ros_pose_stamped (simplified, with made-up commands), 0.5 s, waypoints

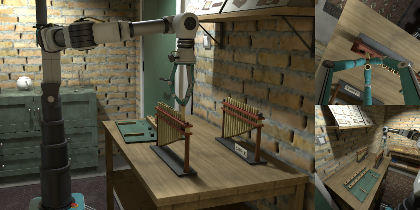R 505 -635 1080, 0 1 -100, -6 100 1, 9, tips 0 -10 199, 9 5 199, -10 6 199. Base. Camera 66 -1854 1333, 26 94 -20, 96 -26 1
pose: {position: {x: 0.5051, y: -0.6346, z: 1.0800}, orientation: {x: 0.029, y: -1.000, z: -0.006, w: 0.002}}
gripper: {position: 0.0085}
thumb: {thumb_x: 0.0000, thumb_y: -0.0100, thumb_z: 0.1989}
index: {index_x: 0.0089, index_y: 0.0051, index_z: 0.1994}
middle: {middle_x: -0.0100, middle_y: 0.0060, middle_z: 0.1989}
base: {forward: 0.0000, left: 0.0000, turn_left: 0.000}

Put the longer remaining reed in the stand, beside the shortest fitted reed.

pose: {position: {x: 0.5049, y: -0.6340, z: 1.0721}, orientation: {x: 0.029, y: -1.000, z: -0.007, w: 0.003}}
gripper: {position: 0.0000}
thumb: {thumb_x: 0.0000, thumb_y: -0.0014, thumb_z: 0.1960}
index: {index_x: -0.0025, index_y: -0.0019, index_z: 0.1950}
middle: {middle_x: 0.0012, middle_y: -0.0001, middle_z: 0.1942}
